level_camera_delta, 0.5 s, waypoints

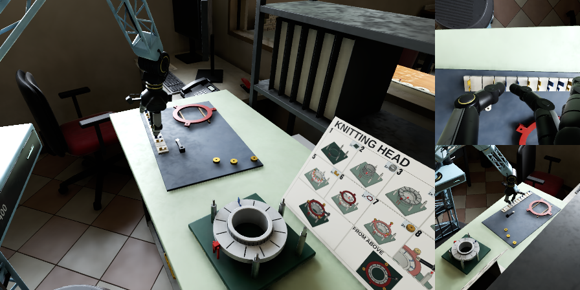R -251 566 935, -13 99 5, -37 -9 93, 8, tips 0 -17 176, 30 124 157, 0 14 178, -30 125 157. Base. Camera 632, 0 57 82, 100 0 0

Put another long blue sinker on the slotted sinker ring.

R501520500500499500500t500500500i500500500m500499500r500500500
